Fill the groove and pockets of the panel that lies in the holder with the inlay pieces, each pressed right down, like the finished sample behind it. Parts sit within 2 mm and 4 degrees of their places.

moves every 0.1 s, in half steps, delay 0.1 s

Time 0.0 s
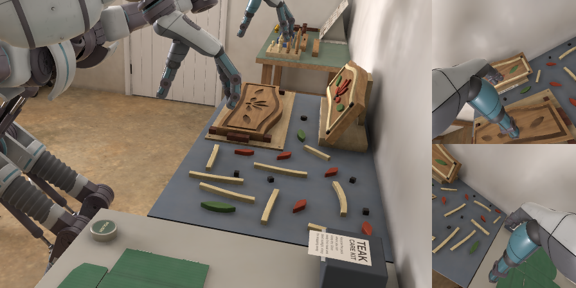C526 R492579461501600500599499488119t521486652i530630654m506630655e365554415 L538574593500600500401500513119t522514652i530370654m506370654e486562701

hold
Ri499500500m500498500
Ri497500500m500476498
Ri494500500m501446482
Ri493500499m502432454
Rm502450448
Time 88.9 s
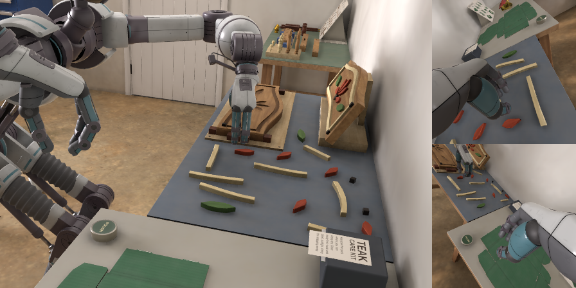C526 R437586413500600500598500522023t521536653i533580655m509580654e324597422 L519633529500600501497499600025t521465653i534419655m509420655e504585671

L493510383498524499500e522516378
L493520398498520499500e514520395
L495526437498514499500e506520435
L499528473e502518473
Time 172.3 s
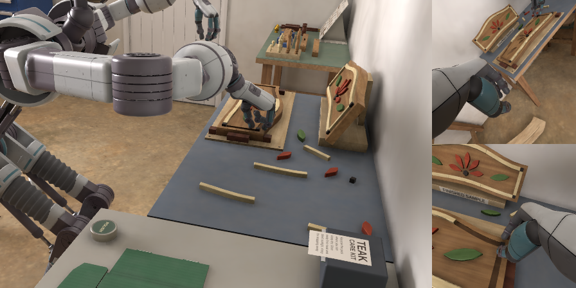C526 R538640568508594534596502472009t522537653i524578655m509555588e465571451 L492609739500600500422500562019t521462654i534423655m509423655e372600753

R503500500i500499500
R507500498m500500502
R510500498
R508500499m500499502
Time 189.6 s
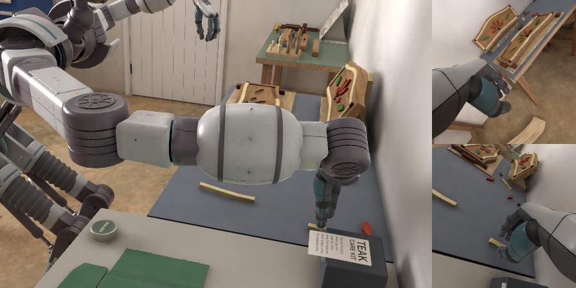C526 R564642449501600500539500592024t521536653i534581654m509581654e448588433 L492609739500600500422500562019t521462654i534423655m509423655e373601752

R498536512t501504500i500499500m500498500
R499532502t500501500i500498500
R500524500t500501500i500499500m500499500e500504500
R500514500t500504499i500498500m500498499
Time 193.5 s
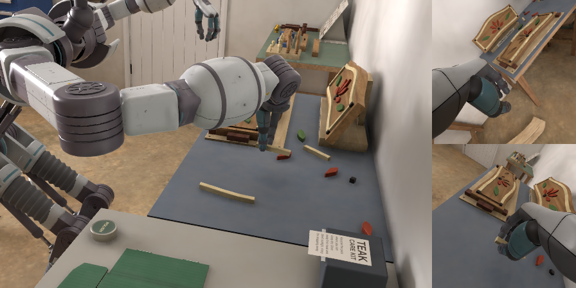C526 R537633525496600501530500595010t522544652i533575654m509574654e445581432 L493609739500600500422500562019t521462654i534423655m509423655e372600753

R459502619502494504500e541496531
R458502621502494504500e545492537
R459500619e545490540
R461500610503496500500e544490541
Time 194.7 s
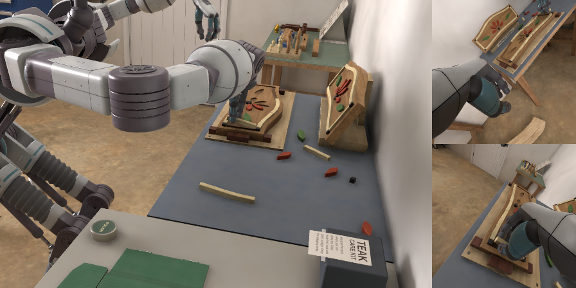C526 R520636574492600503523499597010t522544652i533575654m509574654e464577449 L493609738500600500422500562019t521462654i534423655m509423655e372600752

R495506496505492494500
R498510496504492495500
R500510497
R500508500
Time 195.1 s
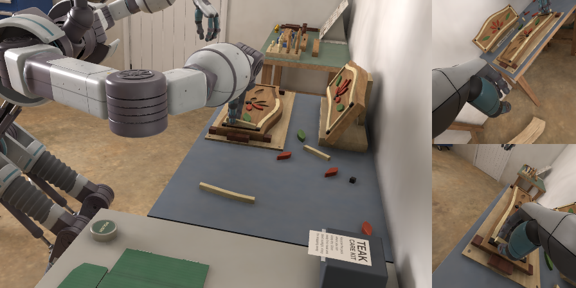C526 R519637573495600505519496598010t522544652i533575654m509574654e463580448 L492609738500600500422500562019t521462654i534423655m509423655e372600753

R502506501
R503504500
hold
R501504498
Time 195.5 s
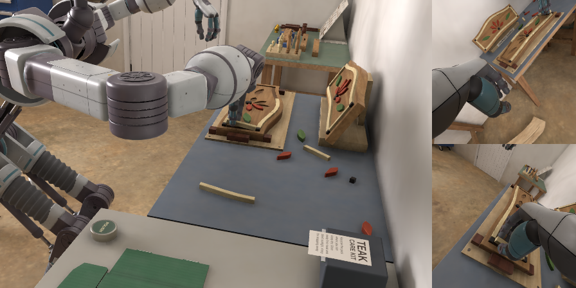C526 R520638573495600505519496598010t522544652i533575654m509574654e464581448 L492610739500600500422500562019t521462654i534423655m509423655e372600753

R500506500
R499506502
R499504502
hold
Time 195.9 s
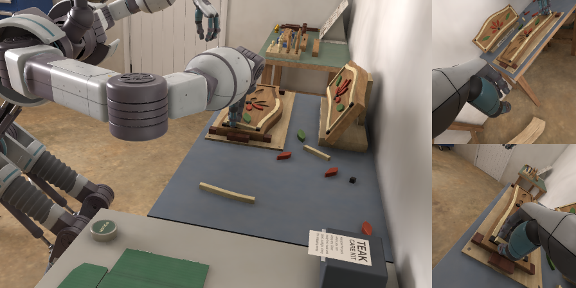C526 R520639573495600505519496598010t522544652i533575654m509574654e464581448 L493610739500600500422500562019t521462654i534423655m509423655e372600753

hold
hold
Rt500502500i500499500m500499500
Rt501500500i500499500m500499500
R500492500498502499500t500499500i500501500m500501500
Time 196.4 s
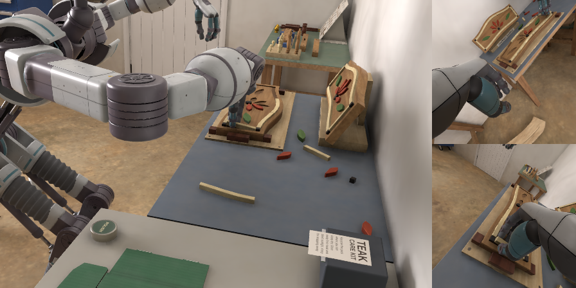C526 R520639573495600505519496598011t522544653i533575654m509574654e464581448 L493610739500600500422500562019t521462654i534423655m509423655e372600753

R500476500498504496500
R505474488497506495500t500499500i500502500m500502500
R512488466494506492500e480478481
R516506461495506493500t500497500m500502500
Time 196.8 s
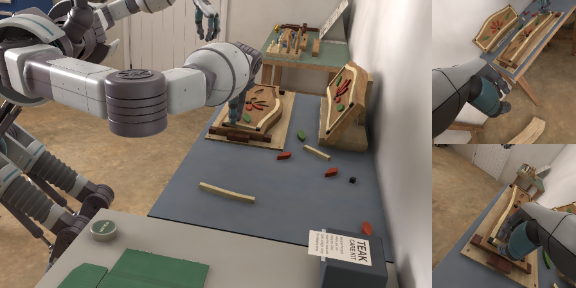C526 R520636573498600503521497598013t522543653i533576654m509575654e463579447 L493610739500600500422500562019t521462654i534423655m509423655e372600753

R509520479498504496500
R502522494t499497500
R500512500
Rm500501501
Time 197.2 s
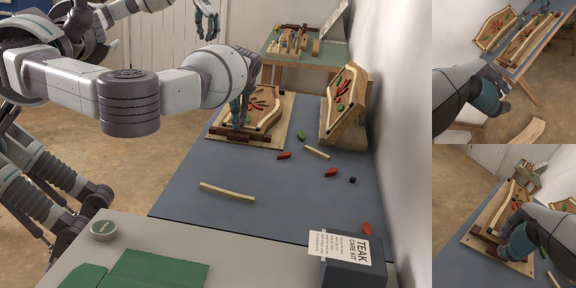C526 R522639567501600502524498597017t522540653i534577654m509577654e460578444 L493609738500600500422500562019t521462654i534423655m509423655e372600753

R500504500i500501501
hold
R498496499 L504500493t500502499i500497500m500497500
R498482496 L511504480t500506499i500494500m500494500
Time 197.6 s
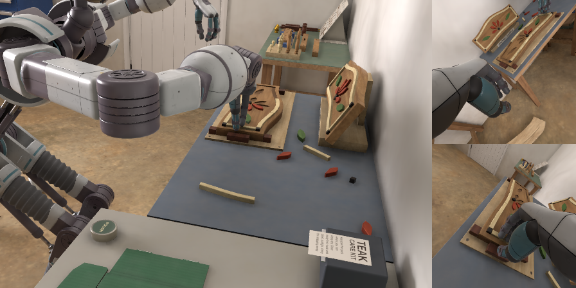C526 R522638567501600502524498597018t521539653i533577654m509577655e460578444 L492609738500600500422500562019t521462654i534423655m509423655e372600753

R488468477500502500500 L523506457500496500500t500509500i500491500m500491500
R469458443500508500500e447476457 L536510428500494500500
R452456414500514500500e417476434 L546512406500492500500e535488505
R444458397500516500500e400484426 L552512393501492498500e546488504
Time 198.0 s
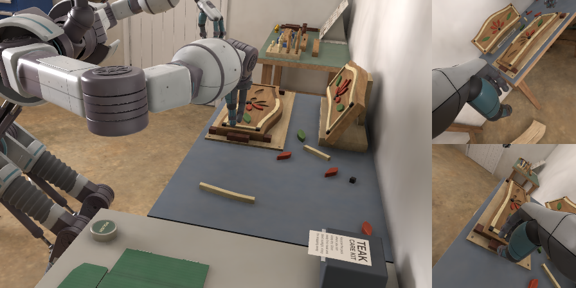C526 R518631559501600501528498596018t521539653i533578655m509578655e454576440 L499611727499600500420500560036t521470653i534414655m509414655e375598753

R441466392499518502500e388496426 L555514389501490498500e553486505
R441466392499520502500e381500431 L557516389498488499500
R438468392499522502500e376502440 L557518389498488499500
R438468392500524503500e371506446 L557516389500488497500
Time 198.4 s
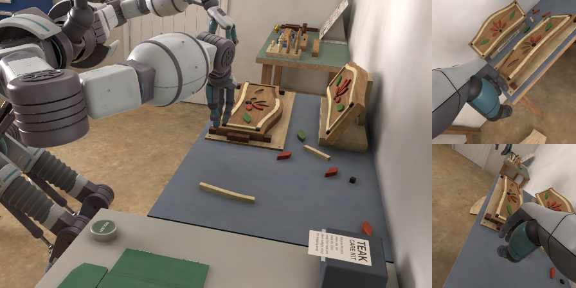C526 R505623536502600501541498591019t521539653i533578655m509578655e430574423 L511615703499600500415499553037t521471654i534413655m509413655e387595754

R440468391500524503500 L556516388500488497500
R439466388499524502500 L556516388498486499500
R439466388499526502500 L557518389498486499500
R440466391499526502500 L559516388500486497500
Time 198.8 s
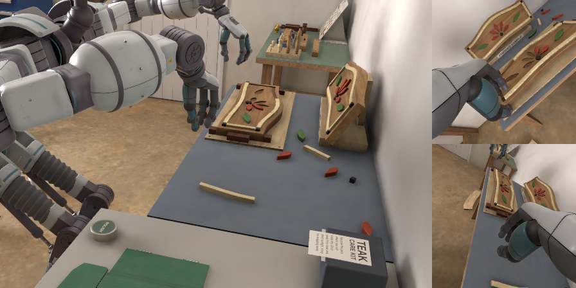C526 R492616512502600501557498582019t521539653i533578655m509578655e401577413 L523619679499600500410499544037t521471654i534413655m509413655e404589753

R441468392497526503500 L556516388500486497500
R440468391497526503500 L556516388500486497500
R440466391500526503500e435514501 L557518389500484500500e615474457
R441466389500528503500e391536506 L559516388500484500500e619472450
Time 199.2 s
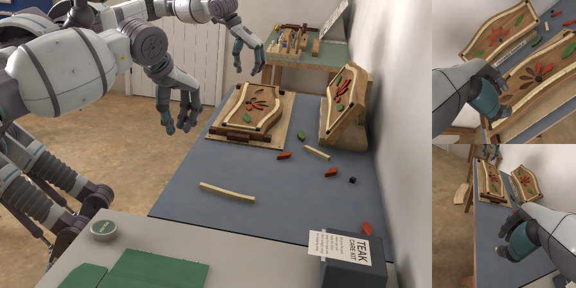C526 R479609489501600500573499569019t521539653i533578655m509578655e373584410 L535622655499600500406500534037t521471654i534413655m509413655e428584748

R439468388500528500500e394540516 L560514389501486498500e618472442
R436466388500526500500 L556516388500486497500
R440466391499524502500 L557514389500486497500
R441466392499524502500 L557518389501486498500
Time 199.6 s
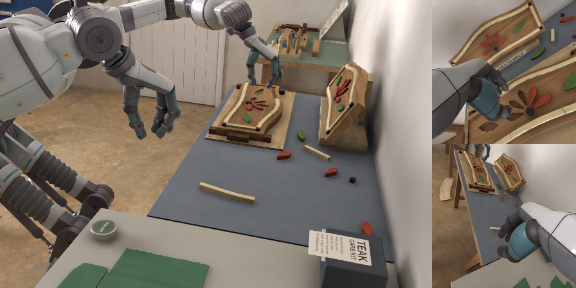C526 R465602465501600501585498553019t521539653i533578655m509578655e350592412 L547626631499600499403499524037t521471654i534413655m509413655e453578736

R441466392499524502500 L560518389501488498500e604484412
R441466389499524502500 L559516388500488497500e597482404
R441466389499522502500 L556514388500488497500e591490399
R440466391499520502500e462514515 L557518389500488497500e585498394
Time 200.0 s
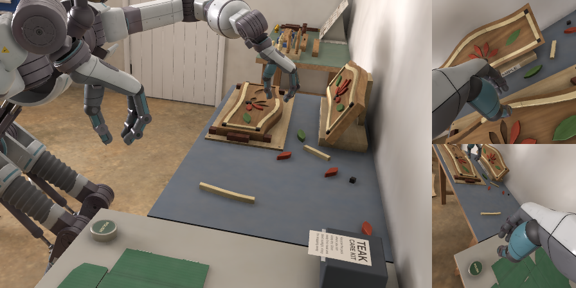C526 R453594441501600501593499537019t521539653i533578655m509578655e335597417 L559629607499600500401499514037t521471654i534413655m509413655e476575717

R443468393499518502500e475516511 L555524395500490497500e575502396
R448470400499516502500e482512509 L550534404501492498500e564508403
R458474422499512502500e491496505 L538532428501494498500
R471482447497508503500e486484504 L519532464
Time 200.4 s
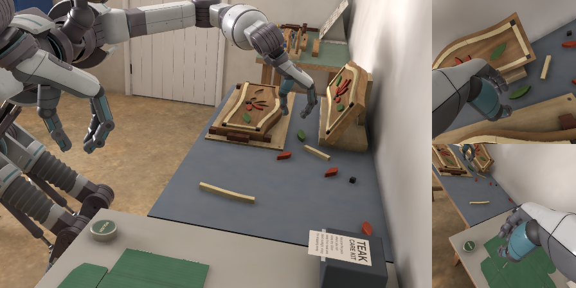C526 R440588419501600501597499524019t521539653i533578655m509578655e327601421 L570635585499600500400499508037t521471654i534413655m509413655e493575695

R484488472e490478502 L508524491
Re497488500
hold
R501502498500500500500
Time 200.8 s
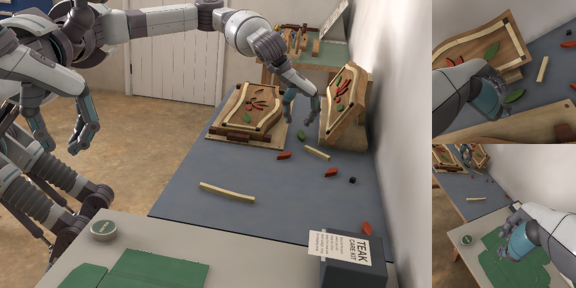C526 R437586414500600500598500522019t521539653i533578655m509578655e325598421 L572639582499600500400499507037t521471654i534413655m509413655e496577689

hold
hold
hold
R500498500
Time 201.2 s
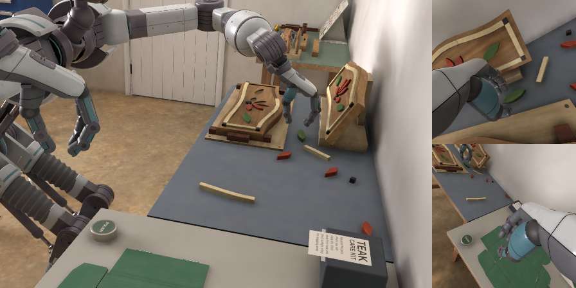C526 R437586413500600500598500522019t521539653i533578655m509578655e325598421 L572639582500600500400500507037t521471654i534413655m509413655e496577689

R500498500
hold
hold
L513514485
L524526471498498499500t500498500i500502500m500502500
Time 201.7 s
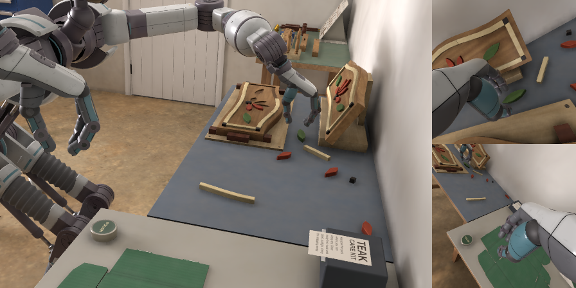C526 R437586413500600500598500522019t521539653i533578655m509578655e325598421 L572639582500600500400500507037t521471654i534413655m509413655e496577690

L522536474
L510536488
L501532498
L499524502e500504500
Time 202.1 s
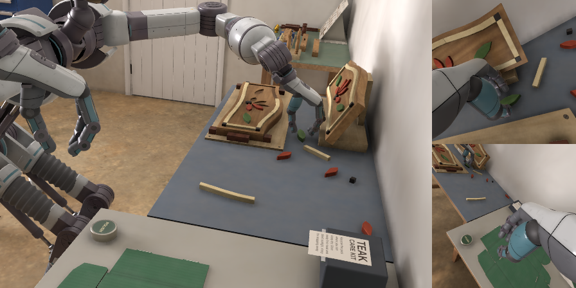C526 R438586413500600500598500522019t521539653i533578655m509578655e325598421 L576646577500600500400500506034t521469654i534415655m509415655e499581684

L500514500
hold
hold
Lt501498500i500501500m500502500
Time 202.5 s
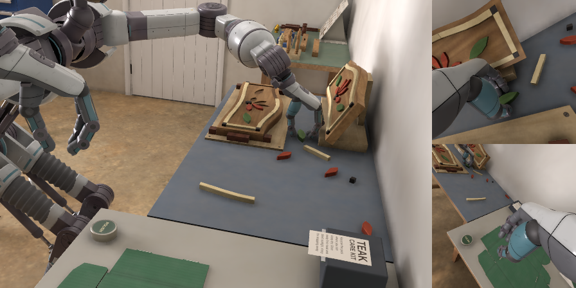C526 R437586413500600500598500522019t521539653i533578655m509578655e325598421 L576649578500600499400500506033t520469653i533415655m509415655e499582684

Lt501494500i500505500m500505500
hold
Lt501494500i500505500m500505500
Lt501493499i500505500m500505500
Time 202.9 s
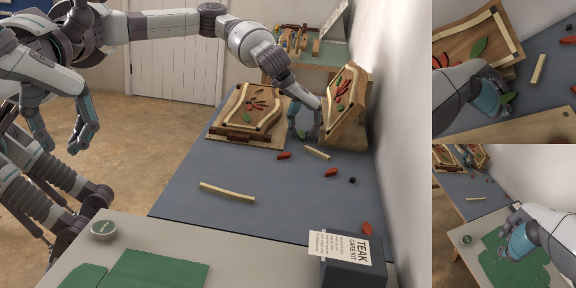C526 R437586413500600500598500522019t521539653i533578655m509578655e325598421 L576649578500600499400500506026t521466654i534419655m509420655e499582684

Lt501493499i500505500m500505500
Lt501496499i500505500m501502500
Lt501496499i500501500
Lt501492498i500501499m500502498
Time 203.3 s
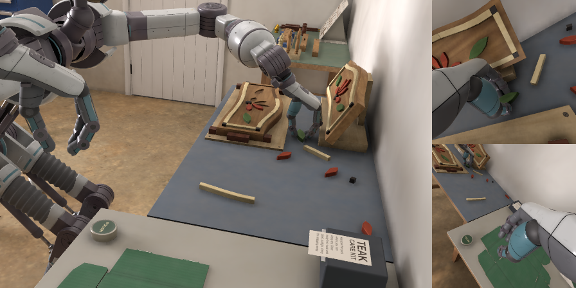C526 R437586413500600500598500522019t521539653i533578655m509578655e325598421 L576649578500600499400500506022t521466654i534424655m509423655e499582684

Lt501490498i499502499m499504498
hold
L503502500m500504499
Li500503499
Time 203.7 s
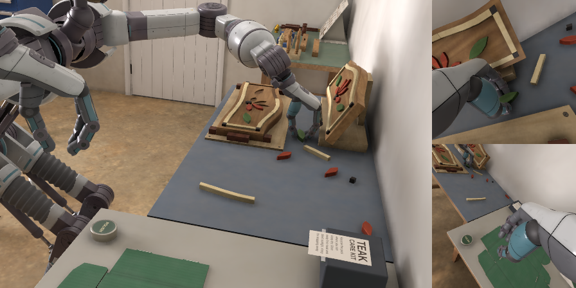C526 R437586413500600500598500522019t521539653i533578655m509578655e325598421 L576649578500600499400500506021t521464653i533423655m509423654e499582684

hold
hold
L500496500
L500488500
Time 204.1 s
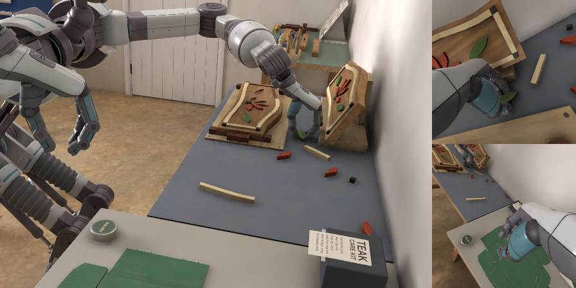C526 R437586413500600500598500522019t521539653i533578655m509578655e325598421 L576649578500600499400500506021t521464653i534423655m509423655e499582684

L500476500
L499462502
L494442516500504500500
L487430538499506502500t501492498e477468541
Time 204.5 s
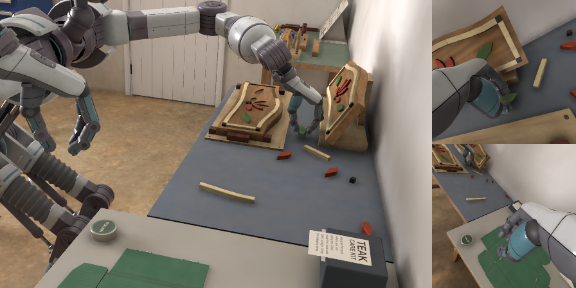C526 R437586413500600500598500522019t521539653i533578655m509578655e325598421 L576642578500600499400500506014t522459653i534425654m509425654e498580685

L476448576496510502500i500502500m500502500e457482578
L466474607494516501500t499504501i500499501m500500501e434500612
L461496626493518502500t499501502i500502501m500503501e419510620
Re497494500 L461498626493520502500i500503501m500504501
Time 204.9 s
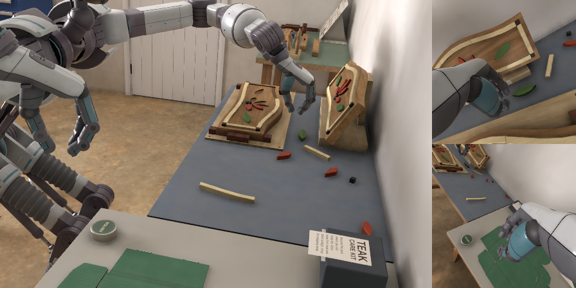C526 R437586413500600500598500522019t521539653i533578655m509578655e325598421 L570633596500600497401501516010t522457652i533426654m509427654e489577700

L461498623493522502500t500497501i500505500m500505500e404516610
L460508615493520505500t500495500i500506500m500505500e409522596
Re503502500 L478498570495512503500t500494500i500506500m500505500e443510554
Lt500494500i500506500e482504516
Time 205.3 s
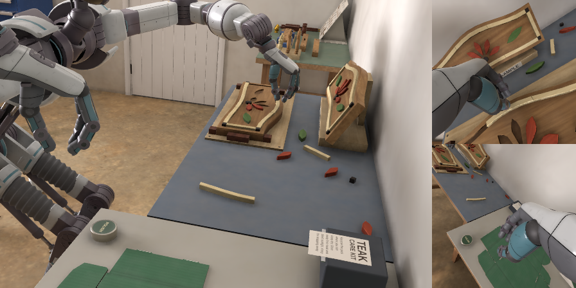C526 R437586414500600500598500522019t521539653i533578655m509578655e325598421 L562633620498600492404501529002t521455654i534431655m509433655e469580724

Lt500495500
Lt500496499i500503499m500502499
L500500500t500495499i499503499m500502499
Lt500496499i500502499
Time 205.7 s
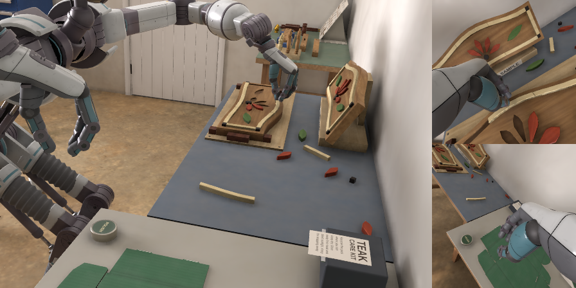C526 R437586413500600500598500522019t521539653i533578655m509578655e325598421 L562633621497600492405500530000t521450654i534436655m509435655e467581726

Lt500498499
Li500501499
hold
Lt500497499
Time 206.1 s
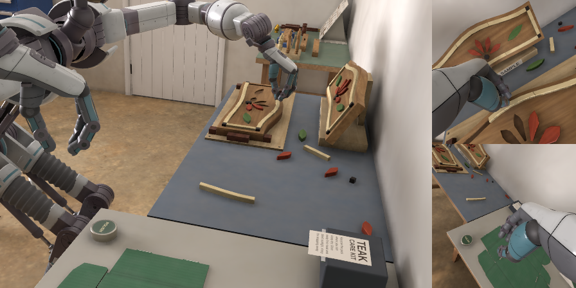C526 R437586413500600500598500522019t521539653i533578655m509578655e325598421 L562633621497600492405500530000t521450653i534436654m509436654e467581726

Lt500496499
L501500496t500497499
L506500484t500504500i500495501m500495500
L511498468501498498500t500515500i500485501m500485500
L520498438504496498500t500521501i501483501m501483500
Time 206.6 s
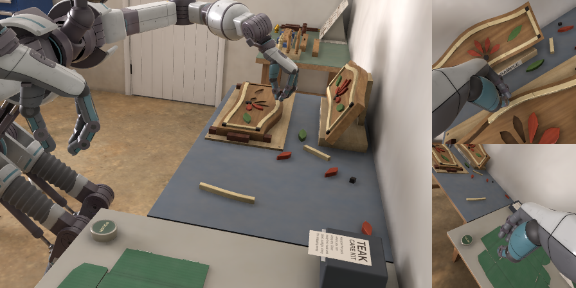C526 R437586414500600500598500522019t521539653i533578655m509578655e325598421 L562633620497600492405500530000t521450653i534435654m509435654e468581725

L528500409506494499500t500518500i500481500m500482500e570484428
L533502390508492499500i500489499e581478408
L534502386508492496500e578484401
L532510392508492496500e570490402
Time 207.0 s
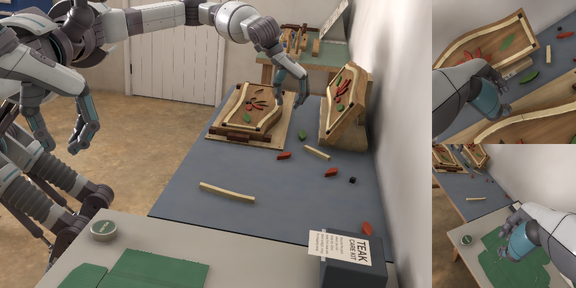C526 R437586413500600500598500522019t521539653i533578655m509578655e325597421 L568633602498600495404499526035t521470653i534415655m509415654e482578711

L528520409505492497500
L519526446
L508528478501498498500
L503516497
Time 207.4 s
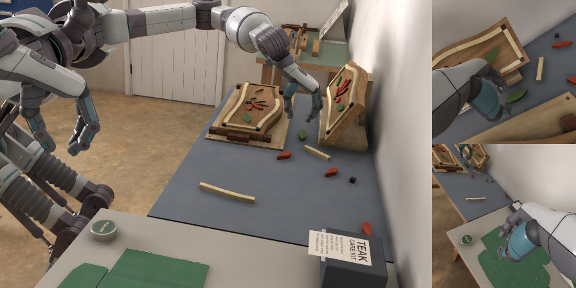C526 R437586413500600500598500522019t521539653i533578655m509578655e325598421 L573637583499600499402499521038t521471653i534413654m509413654e494578693

L500504500
hold
hold
L511514483500502500500
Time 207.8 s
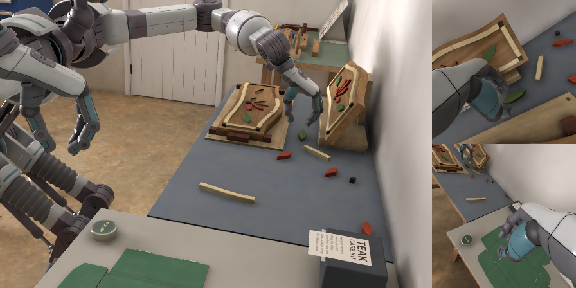C526 R437586413500600500598500522019t521539653i533578655m509578655e325598421 L574639583500600500402500521038t521471653i534413654m509413654e494579692

L520528470t500498500m500501500
L516538471t500499500i500499500e516512471
L507538488501500498500t500495499i499501500m500502499e506512489
L501530498t500499500i500502500m500501500e501512498
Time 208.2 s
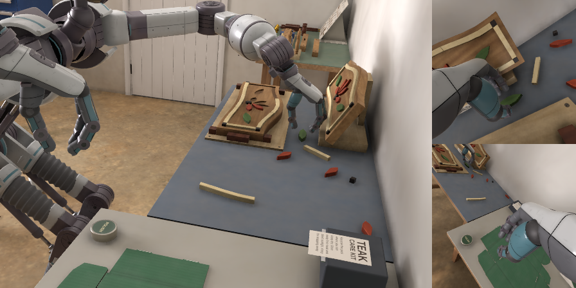C526 R437586413500600500598500522019t521539653i533578655m509578655e325598421 L577644578499600500402499522036t521470653i534413654m509414654e497581688

L499524502t500498500i499500500
L503518500t500496500i500501500m500500501
L503512500t500494499i500502500m500500501
Li500503500m500499500
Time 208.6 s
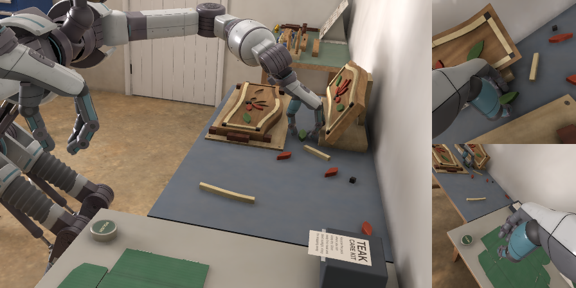C526 R437586414500600500598500522019t521539653i533578655m509578655e325598421 L576648578501600500402501522031t522467653i533414654m509419653e497583687

Lm500499501
Lt500497500i500502500
Lm500499501
L503502500t500497500i500502500m500501500
Lt500496500i500502500
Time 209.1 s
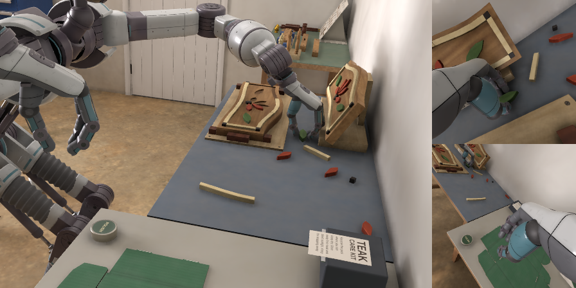C526 R437586413500600500598500522019t521539653i533578655m509578655e325598421 L577648578501600500402501522024t522463652i533417654m509420653e497583687

Lt500496499i500502500m500501500
Lt500495499i500502500m500501500
Li500502500m500502500
hold
L500500500t500495499
L500494500m500503499
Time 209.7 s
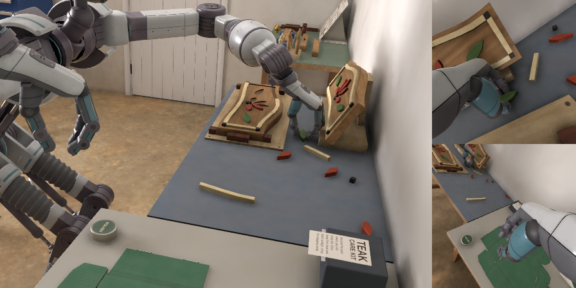C526 R437586413500600500598500522019t521539653i533578655m509578655e325598421 L577648578501600500402501522021t522462653i533420654m509421654e497583687

L500484500
L500470500
L497452510
L491432526499504502500e484464526
